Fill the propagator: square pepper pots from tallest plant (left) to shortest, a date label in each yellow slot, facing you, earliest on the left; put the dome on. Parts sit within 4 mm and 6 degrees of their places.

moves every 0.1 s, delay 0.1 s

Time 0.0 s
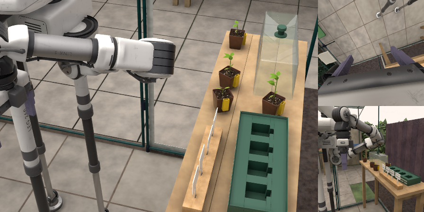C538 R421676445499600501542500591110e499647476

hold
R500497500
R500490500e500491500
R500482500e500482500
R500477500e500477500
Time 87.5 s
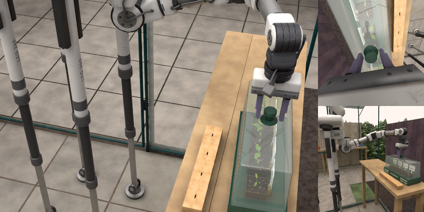C538 R572693476499600500402499522050e562642565

hold
R500495500
R499484500
R497473501
R494466502
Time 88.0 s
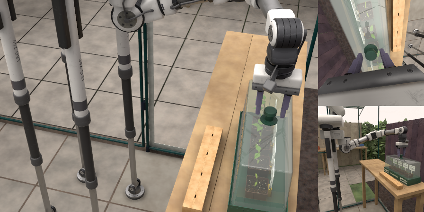C538 R572688476499600500402499522050e561641565

R486466503
R474472506
R464479508
R460483509
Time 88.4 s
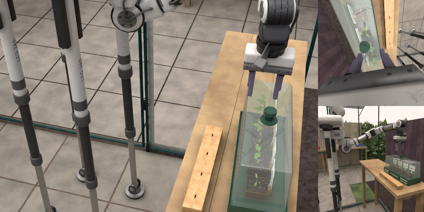C538 R564675478500600500402500522050e558634566

R463487508e500498505
R472491507e503505501
R482494504
R490496502
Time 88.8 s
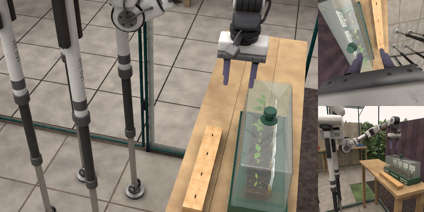C538 R550670481500600500402500522050e558632568

R494498501
R498500501
hold
hold
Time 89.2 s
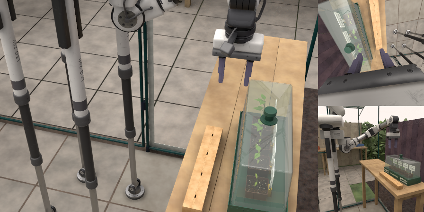C538 R548669482499600500402499522050e557631569

hold
hold
hold
hold
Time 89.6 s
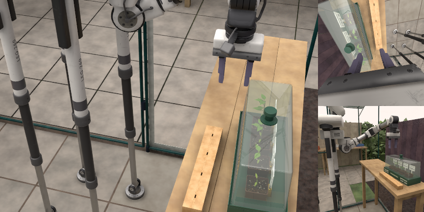C538 R548669482499600500402499522050e558631569

hold
hold
hold
hold
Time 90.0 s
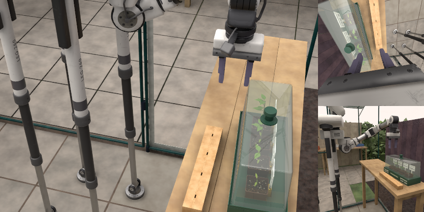C538 R548669482499600500402499522050e558631569

done
